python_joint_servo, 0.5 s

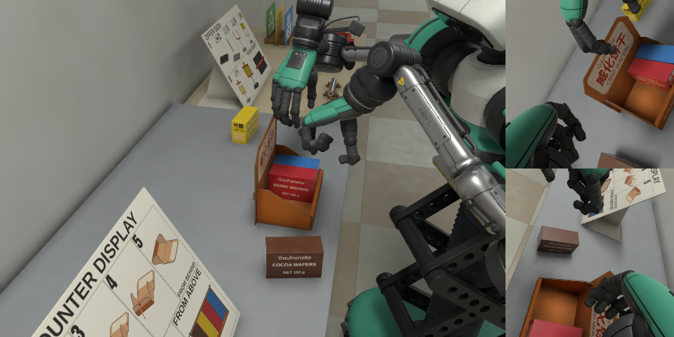R joints 85 41 -46 118 85 -101 20, 427 -89 235, -15 -14 -98, 63 75 -20, 60, tips 15 9 125, 21 84 125, 4 84 125, -13 84 122, -27 87 110. L joints 95 56 -55 129 85 -89 22, 423 117 239, 4 16 -99, -70 71 8, 29, tips 16 -16 107, 16 -77 107, 6 -44 74, -10 -41 66, -21 -39 60. Torso joints 189. Base. Camera 626 794 683, -8 -83 -55, -99 10 -1
right.servo_j([1.479, 0.720, -0.796, 2.058, 1.491, -1.763, 0.357])
right.gripper.move(0.060)
right.move_thumb(0.015, 0.009, 0.125)
right.move_index(0.021, 0.084, 0.125)
right.move_middle(0.004, 0.084, 0.125)
right.move_ring(-0.013, 0.084, 0.122)
right.move_little(-0.027, 0.087, 0.110)
left.servo_j([1.651, 0.969, -0.968, 2.245, 1.480, -1.553, 0.391])
left.gripper.move(0.029)
left.move_thumb(0.016, -0.016, 0.107)
left.move_index(0.016, -0.077, 0.107)
left.move_middle(0.006, -0.044, 0.074)
left.move_ring(-0.010, -0.041, 0.066)
left.move_little(-0.021, -0.039, 0.060)
torso.move(0.189)
base.move(0.000, 0.000, 0.000)

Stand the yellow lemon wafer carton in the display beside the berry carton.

right.servo_j([1.412, 1.056, -0.668, 2.034, 1.443, -1.710, 0.419])
right.move_little(-0.027, 0.086, 0.110)
left.servo_j([1.650, 0.971, -0.967, 2.246, 1.480, -1.552, 0.390])
left.move_thumb(0.016, -0.017, 0.106)
